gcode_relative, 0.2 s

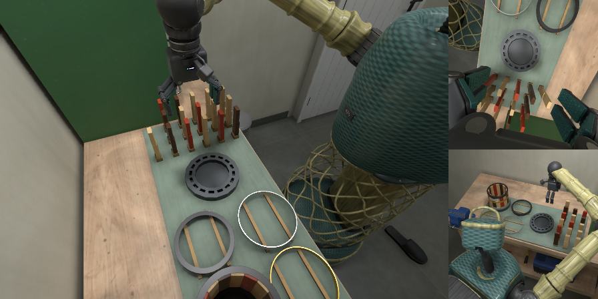R 734 92 293, 0 0 -100, 95 30 0, 112. Base. Camera 690 562 653, -6 -65 -76, -100 8 1

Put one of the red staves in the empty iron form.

G91 G1 X20.3 Y-27.9 Z-4.5 A-1.7 B-0.6 C0.0 S71.9
